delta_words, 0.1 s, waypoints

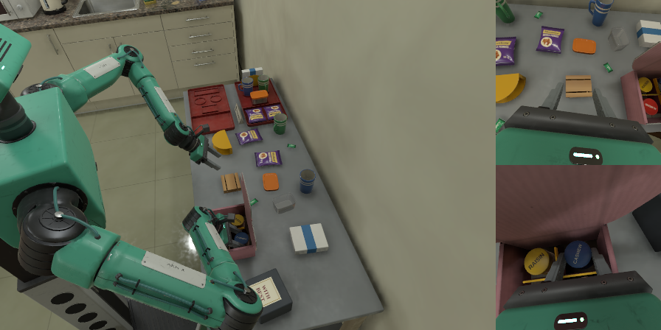R -82 998 566, 60 79 11, 19 -1 -98, 51. L -171 901 870, 64 77 3, 2 2 -100, 59. Base. Camera 1045, -4 73 68, 100 5 0

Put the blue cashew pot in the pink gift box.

R left 1 down 2 near 1 tipaway 0 close 3 L right 0 B500500500
